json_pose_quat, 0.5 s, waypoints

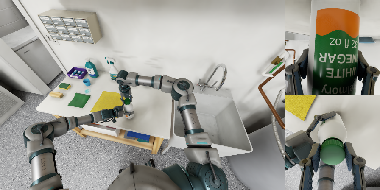R 542 -42 1070, 0 -1 -100, 6 -100 1, 42. L 545 -53 950, 31 -81 -49, 93 36 -1, 71. Base. Head -16 51. Camera 72 -20 1705, 60 -17 -78, -27 -96 0
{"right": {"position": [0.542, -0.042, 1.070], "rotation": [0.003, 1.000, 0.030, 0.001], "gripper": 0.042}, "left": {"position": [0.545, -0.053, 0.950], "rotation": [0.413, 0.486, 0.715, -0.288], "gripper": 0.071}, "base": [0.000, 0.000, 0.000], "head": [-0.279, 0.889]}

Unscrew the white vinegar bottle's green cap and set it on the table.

{"right": {"position": [0.541, -0.041, 1.072], "rotation": [-0.002, 0.957, 0.288, 0.001], "gripper": 0.033}, "left": {"position": [0.546, -0.053, 0.949], "rotation": [0.411, 0.481, 0.716, -0.295], "gripper": 0.066}}
